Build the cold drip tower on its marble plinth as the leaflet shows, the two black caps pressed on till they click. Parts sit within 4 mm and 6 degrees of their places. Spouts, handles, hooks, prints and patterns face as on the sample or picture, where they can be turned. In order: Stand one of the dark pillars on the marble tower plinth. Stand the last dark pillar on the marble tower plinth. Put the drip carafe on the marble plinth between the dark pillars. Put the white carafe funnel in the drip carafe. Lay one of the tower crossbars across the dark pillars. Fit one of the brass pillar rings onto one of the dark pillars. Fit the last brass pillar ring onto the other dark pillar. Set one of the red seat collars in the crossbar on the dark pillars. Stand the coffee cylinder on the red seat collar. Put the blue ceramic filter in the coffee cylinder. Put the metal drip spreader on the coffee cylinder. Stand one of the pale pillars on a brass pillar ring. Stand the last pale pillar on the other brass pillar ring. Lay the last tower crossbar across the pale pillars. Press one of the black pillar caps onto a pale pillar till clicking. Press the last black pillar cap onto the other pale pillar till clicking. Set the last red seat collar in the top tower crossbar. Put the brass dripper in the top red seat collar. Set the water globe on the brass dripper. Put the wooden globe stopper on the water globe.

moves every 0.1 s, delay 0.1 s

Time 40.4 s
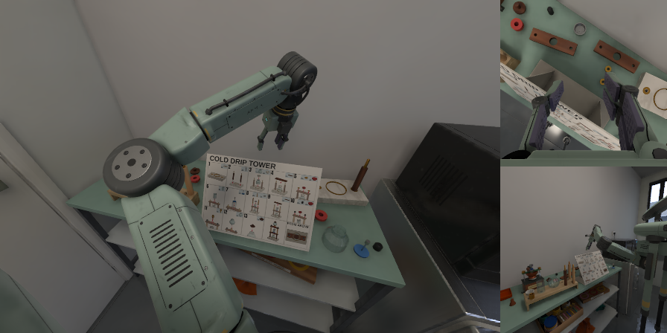C535 R516564377487591539594499534060e458541305

R445499492498497500500e471508475
R444499492498497499500e473509475
R443500493498497499500e475509475
R444501493498497500500e478508476
R444502493498497500500e480508477
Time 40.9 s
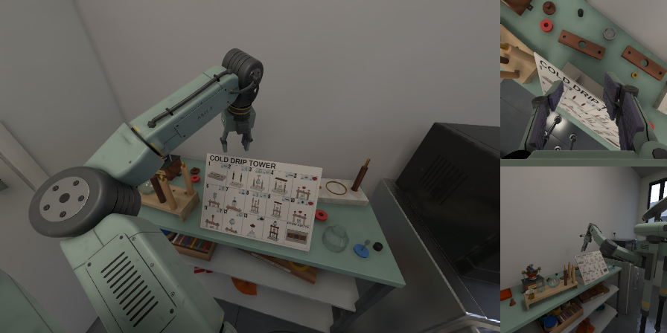C535 R487564373486593535592499539060e443546291

R444502493497497499500e482508478
R444503494497496499500e485508480
R443503494498496500500e487507481
R444504494498496500500e489504480
R445505494498495499500e492494478
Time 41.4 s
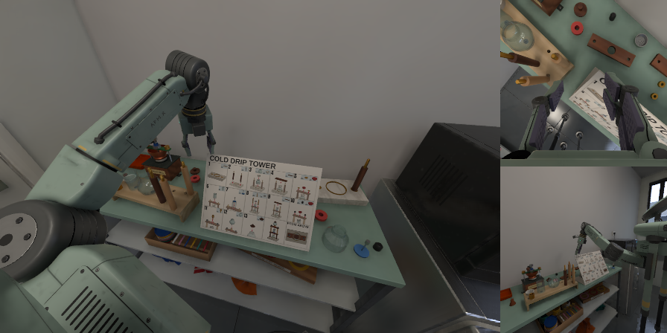C535 R457565369486594530590500544060e433550279

R443505495497495499500e494493480
R444505495497495499500e495498487
R444506496498495499500e495504491
R448507496498495499500e497504496
R453506496498496499500e499502499
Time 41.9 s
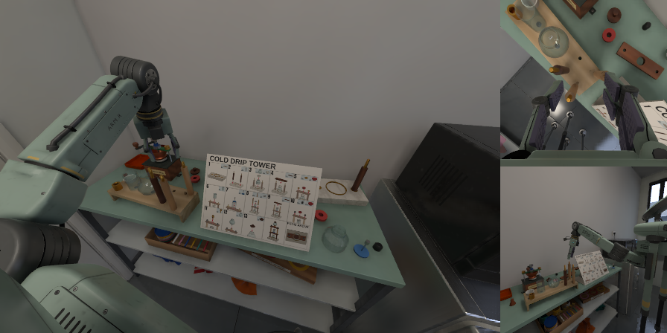C535 R428568367486596525586499552060e430550271

R465506497498497500500
R477504498499498500500
R489502499
hold
R500500500500499501500
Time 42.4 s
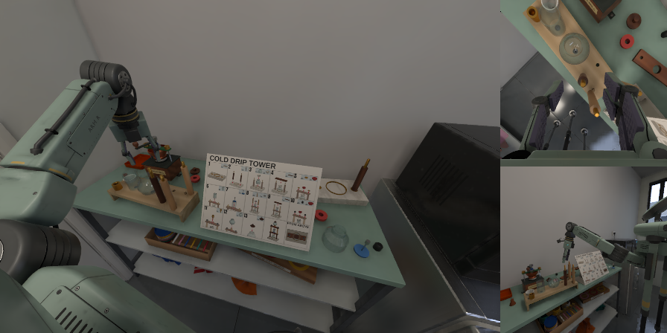C535 R414570365486597522583499555060e430551271

hold
hold
R500508500
R500517500
R499526500
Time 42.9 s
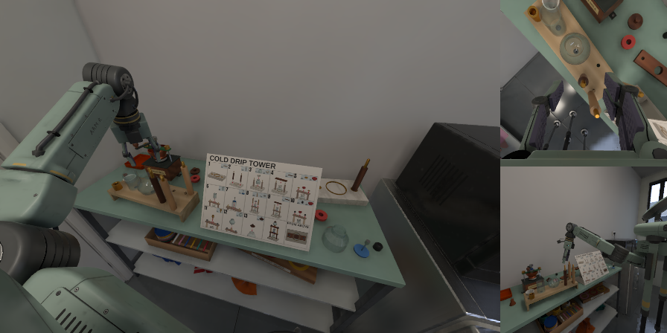C535 R414572365485597522583500556060e429551271

R499531500500500500478
R500534500e493516492
R500534500
R500530500
R500527500
